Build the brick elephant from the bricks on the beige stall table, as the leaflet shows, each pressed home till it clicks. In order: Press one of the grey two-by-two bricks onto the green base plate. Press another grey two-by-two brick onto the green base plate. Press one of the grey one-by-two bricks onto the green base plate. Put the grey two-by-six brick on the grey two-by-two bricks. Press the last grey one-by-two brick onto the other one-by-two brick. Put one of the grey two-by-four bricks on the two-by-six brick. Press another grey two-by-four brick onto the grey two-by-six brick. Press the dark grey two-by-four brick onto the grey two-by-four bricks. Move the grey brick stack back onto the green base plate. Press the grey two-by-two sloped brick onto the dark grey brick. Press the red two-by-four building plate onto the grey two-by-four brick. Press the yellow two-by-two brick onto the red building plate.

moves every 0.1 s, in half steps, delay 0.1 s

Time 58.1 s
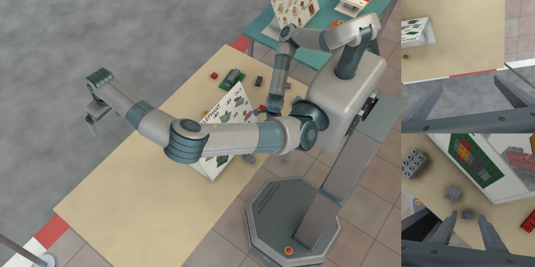C557 R573912512500600500504500600054e599814587 L406775443484598513437500423128e482707378

hold
R502502501500500500460
R503500499500500500460
R503498499500500500460
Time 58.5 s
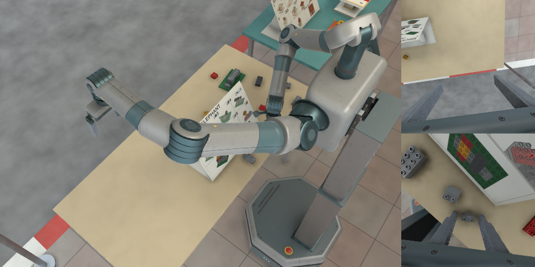C557 R572914512500600500503500600047e599814586 L406775443484598513437500423128e482707378

R502498501500500500490
R504496502500500500490
R504482502500500500490
R502462505
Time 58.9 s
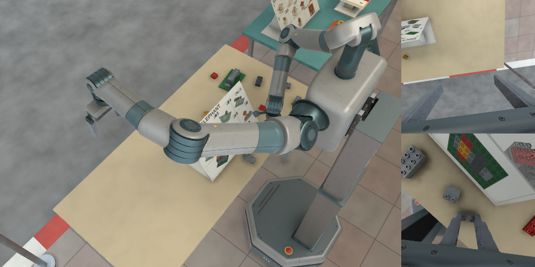C557 R573914512500600500503500600031e599814586 L406775443484598513437500423128e482707378

R498434527500494500500
R491416553500484500500e499418549
R485414591500474500500e511388567
R480426617500466500500e524374573
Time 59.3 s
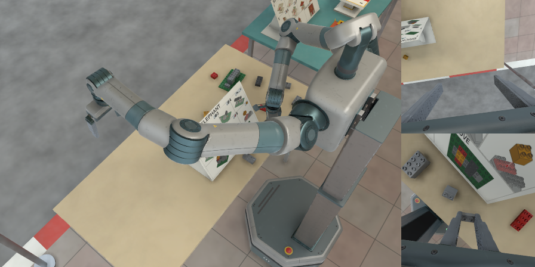C557 R571903517500600500498500600031e599808590 L406775443484598513437500423128e482707378

R476440637500460500500e540374570
R473450645500458500500e546378562
R474454649500456500500
R471456646500458500500e565414546
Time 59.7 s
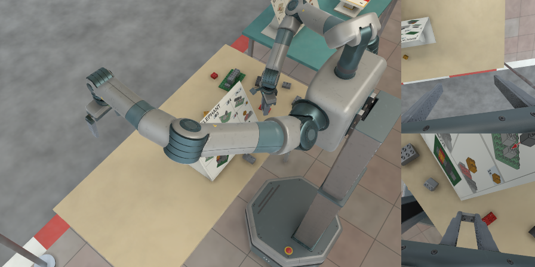C557 R567894539500600500476500597031e605788602 L406775443484598513437500423128e482707378

R468460636500458500500e557432534
R465464624501462498500e544448524
R450470607502464501500e511452511
R432478593502464501500
